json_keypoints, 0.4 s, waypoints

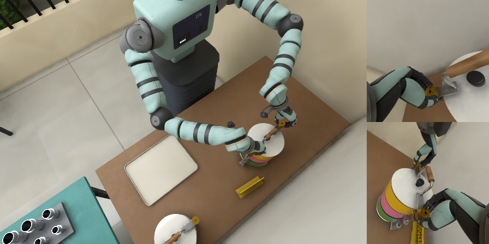R 606 -103 205, 0 0 -100, 61 79 0, 20, tips 13 24 104, 18 57 106, 3 56 105. L 597 80 207, 0 0 -100, -87 -50 0, 21, tips 13 -23 104, 18 -57 105, 3 -57 105. Base. Camera 660 -436 1020, -37 22 -90, 61 79 -6
{"right": {"points": [606.0, -103.3, 324.8, 593.9, -119.3, 204.8, 618.5, -87.4, 204.8], "thumb": [12.6, 24.0, 104.3], "index": [17.8, 57.5, 105.6], "middle": [3.4, 56.3, 105.3]}, "left": {"points": [596.4, 80.3, 326.7, 578.8, 69.4, 206.7, 614.5, 90.1, 206.7], "thumb": [13.3, -23.2, 104.3], "index": [17.9, -57.3, 105.3], "middle": [3.5, -56.9, 105.4]}, "base": [0.0, 0.0, 0.000]}

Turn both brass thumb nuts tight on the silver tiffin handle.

{"right": {"points": [605.6, -103.3, 325.1, 594.9, -106.6, 205.1, 617.4, -100.1, 205.2], "thumb": [14.1, 37.3, 100.2], "index": [17.0, 45.0, 102.4], "middle": [3.4, 52.2, 103.7]}, "left": {"points": [595.6, 80.2, 326.7, 583.4, 81.3, 206.7, 607.3, 78.8, 206.7], "thumb": [13.8, -35.0, 101.1], "index": [17.1, -48.9, 102.9], "middle": [3.3, -51.2, 103.5]}}
